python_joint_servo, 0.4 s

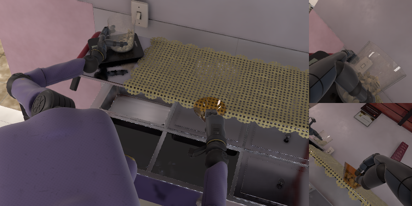R joints 71 -5 -87 58 -159 -5 -130, 529 234 1287, 29 71 -64, 25 60 77, 0, tips 17 36 104, 26 49 106, 7 49 106. L joints -45 56 40 95 149 32 8, 342 768 1291, 98 20 -7, 20 -98 0, 83, tips 16 12 103, 26 -99 103, 7 -99 103. Torso joints 614. Camera 44 -616 2379, 22 65 -73, 95 -30 2
right.servo_j([1.242, -0.081, -1.523, 1.015, -2.770, -0.096, -2.272])
right.gripper.move(0.000)
right.move_thumb(0.017, 0.036, 0.104)
right.move_index(0.026, 0.049, 0.106)
right.move_middle(0.007, 0.049, 0.106)
left.servo_j([-0.791, 0.977, 0.702, 1.650, 2.596, 0.555, 0.135])
left.gripper.move(0.083)
left.move_thumb(0.016, 0.012, 0.103)
left.move_index(0.026, -0.099, 0.103)
left.move_middle(0.007, -0.099, 0.103)
torso.move(0.614)

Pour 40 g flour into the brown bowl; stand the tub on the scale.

right.servo_j([1.240, -0.080, -1.520, 1.017, -2.771, -0.096, -2.275])
right.gripper.move(0.001)
right.move_thumb(0.020, 0.054, 0.096)
right.move_index(0.026, 0.038, 0.102)
right.move_middle(0.007, 0.034, 0.097)
left.servo_j([-0.779, 0.971, 0.693, 1.643, 2.582, 0.549, 0.141])
left.gripper.move(0.081)
left.move_thumb(0.017, -0.004, 0.105)
left.move_index(0.026, -0.081, 0.107)
left.move_middle(0.007, -0.088, 0.106)
